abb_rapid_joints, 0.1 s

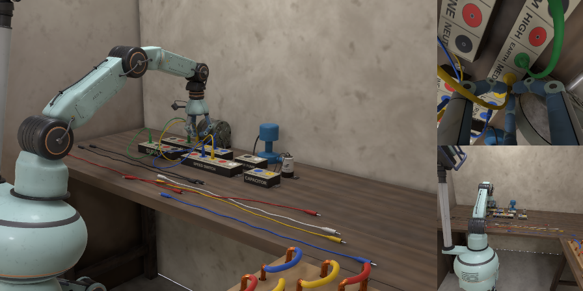R joints -3 42 54 -1 73 4, 627 36 69, -1 0 -100, 100 0 -1, 12, tips 0 -14 133, 12 7 133, -12 7 133. Torso joints 134. Base. Camera -760 -1315 560, 72 64 -26, 66 -75 -1
MoveAbsJ [-3.4,42.2,53.7,-0.9,72.7,3.8], vmax, fine, tool0;
g_MoveTo 12.4;
Set_thumb [0.0,-14.0,132.9];
Set_index [12.4,6.9,133.1];
Set_middle [-12.5,7.3,133.0];
Set_torso [133.8];
Set_base [0.0,0.0,0.0];

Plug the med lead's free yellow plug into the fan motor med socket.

MoveAbsJ [-3.5,42.4,53.5,-0.9,72.7,3.9], vmax, fine, tool0;
g_MoveTo 4.1;
Set_thumb [0.0,-10.7,131.8];
Set_index [8.0,4.5,131.6];
Set_middle [-8.6,4.8,131.4];
Set_base [0.0,0.1,0.0];
